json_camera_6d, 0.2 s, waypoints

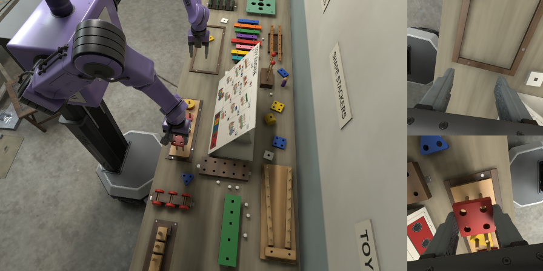R -98 14 969, -1 50 87, -98 -17 9, 51. L -23 -398 1195, -1 50 87, 100 7 -3, 62. Base. Camera 950, 1 -50 -87
{"right": {"position": [-0.098, 0.014, 0.969], "rotation": [-0.195, 0.848, -0.493, -0.981, -0.175, 0.087], "gripper": 0.051}, "left": {"position": [-0.023, -0.398, 1.195], "rotation": [0.078, -0.865, 0.496, 0.997, 0.070, -0.034], "gripper": 0.062}, "base": [0.000, 0.000, 0.000]}

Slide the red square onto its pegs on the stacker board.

{"right": {"position": [-0.098, 0.015, 0.985], "rotation": [-0.156, 0.859, -0.489, -0.988, -0.137, 0.073], "gripper": 0.041}, "left": {"position": [-0.023, -0.397, 1.194], "rotation": [0.078, -0.865, 0.496, 0.997, 0.070, -0.034], "gripper": 0.062}, "base": [0.000, 0.000, 0.000]}
